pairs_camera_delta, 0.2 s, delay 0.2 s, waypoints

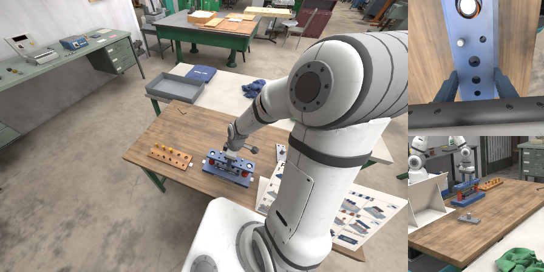R 137 120 703, 1 63 77, -38 72 -58, 56. Base. Camera 766, 0 -62 -79

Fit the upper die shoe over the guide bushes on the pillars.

position x=+0 y=+4 z=+5 rotation rx=+0.6 ry=-0.4 rz=+0.3 grip=-10 | base forward=+0 left=+0 turn_left=+0.0
